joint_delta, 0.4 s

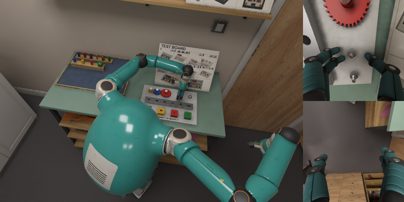R joints 104 141 -69 109 115 -99 -30, 272 -555 1013, 0 0 -100, 89 46 0, 126, tips 0 -75 146, 12 74 147, -12 74 147. L joints 113 33 -73 82 -92 91 95, 526 -22 831, 0 1 -100, 93 36 0, 53, tips 0 36 145, 12 -40 146, -12 -28 146. Torso joints 371. Base. Camera -279 -306 1824, 50 33 -80, 60 -80 5

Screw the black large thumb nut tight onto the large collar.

R500500501501500500501500i500500500m500500500 L529537526538535538511492t500496501i500510501m500498500 B500500500
